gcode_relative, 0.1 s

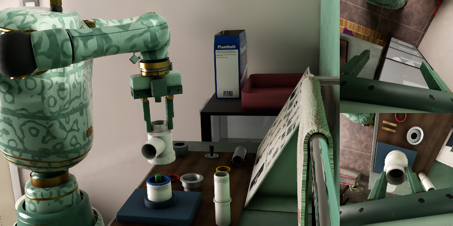R 451 -365 209, 0 1 -100, 94 34 1, 40. L 364 191 153, 0 0 -100, 0 100 0, 110. Base. Camera 634 -1375 514, -15 95 -26, 99 14 -6

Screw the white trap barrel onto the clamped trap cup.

T1 G91 G1 X-1.5 Y-9.7 Z-3.2 A0.0 B0.0 C-1.4 S30.9
